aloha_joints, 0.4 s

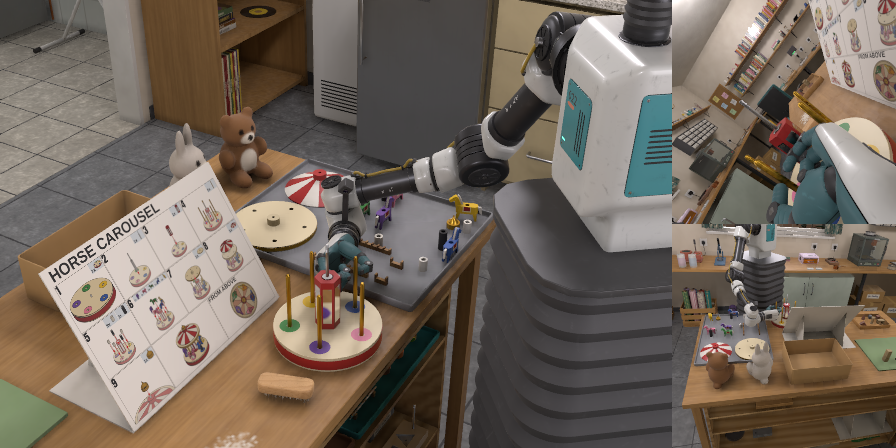R joints 10 30 57 120 -94 -19, 346 -223 904, -41 91 0, 91 41 0, 7, tips 18 30 107, 18 61 108, 6 44 66, -10 42 59, -22 41 54. Torso joints 455. Base. Camera 570 1076 1860, -12 -84 -54, -99 14 0
[0.167, 0.531, 1.003, 2.102, -1.634, -0.328, 0.08, 0.018, 0.030, 0.107, 0.018, 0.061, 0.108, 0.006, 0.044, 0.066, -0.010, 0.042, 0.059, -0.022, 0.041, 0.054, 0.455, 0.000, 0.000, 0.000]

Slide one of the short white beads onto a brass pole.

[0.133, 0.554, 1.084, 2.133, -1.604, -0.285, 0.09, 0.018, 0.029, 0.107, 0.017, 0.064, 0.108, 0.006, 0.044, 0.074, -0.010, 0.040, 0.063, -0.021, 0.039, 0.059, 0.455, 0.000, 0.000, 0.000]
